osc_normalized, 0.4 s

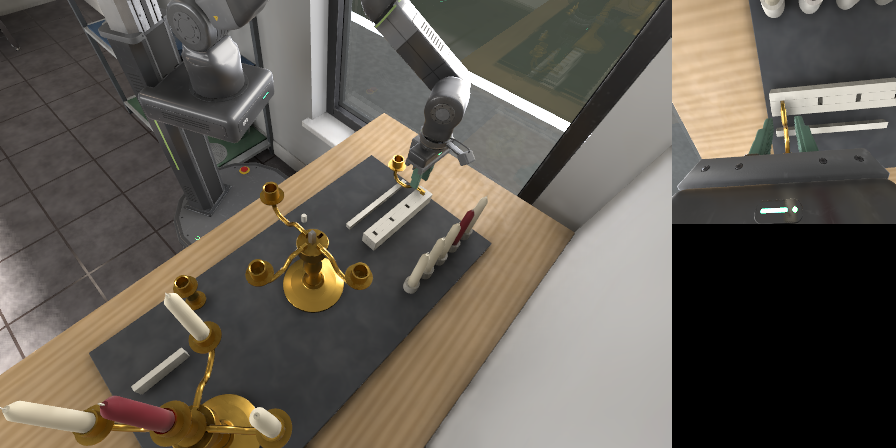R 678 -105 86, 0 0 -100, -45 -89 0, 30. Camera 649 -738 742, -16 54 -83, 94 33 4

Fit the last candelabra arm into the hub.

[0.001, -0.005, -0.047, 0.000, 0.001, 0.014, 0.45]
